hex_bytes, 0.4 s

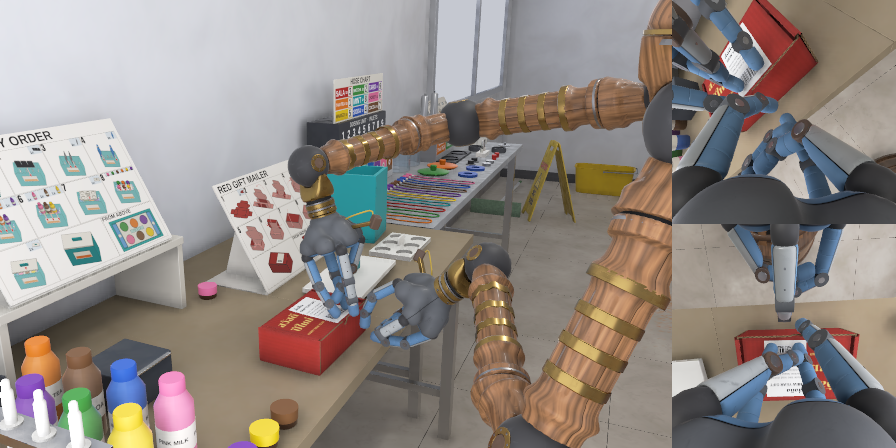R 27 510 1173, 29 94 -16, -92 23 -32, 0, tips 0 27 161, 32 5 190, 0 34 190, -32 3 189. L 80 571 1145, -68 65 35, 46 0 89, 0, tips 0 -35 115, 25 0 179, 1 8 139, -5 0 175. Base. Camera 1377, 0 29 96, 100 0 0

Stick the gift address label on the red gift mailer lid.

8107D5744800800800FFF8007F88048008008007F97EF7F97FB80D7FB7C277A7547FE7EC813FFF8008027F1800800800800800800800800800800800800
